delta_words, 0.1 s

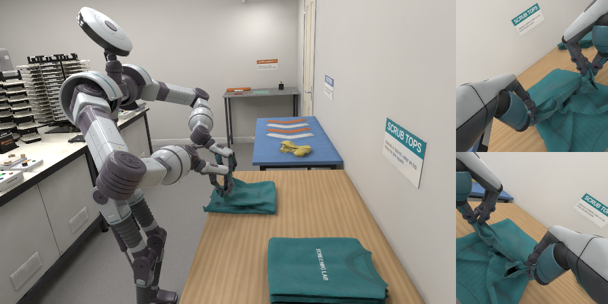R -59 654 1260, 20 98 3, 97 -20 10, 0, tips 18 44 153, 30 61 154, 3 61 154. L -38 651 1456, 20 98 -7, -93 21 31, 0, tips 20 -46 153, 30 -65 155, 5 -56 152. Base. Camera 763, -2 35 94, 100 7 0

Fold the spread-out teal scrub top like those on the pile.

R left 1t507538483i497476488m504489494 L down 1t506463483i499526487m502507496 B500500500
